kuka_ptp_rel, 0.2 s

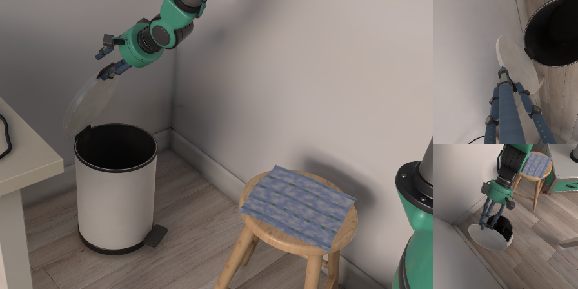R joints -42 76 0 72 -24 -19 88, 802 749 604, 47 60 -65, -13 -68 -72, 51. Torso joints 69. Camera -473 471 1264, 82 -3 -57, 4 -99 12

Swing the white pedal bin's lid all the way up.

PTP_REL {A1 -2.08, A2 2.36, A3 -1.17, A4 -6.38, A5 9.18, A6 7.63, A7 -11.19}
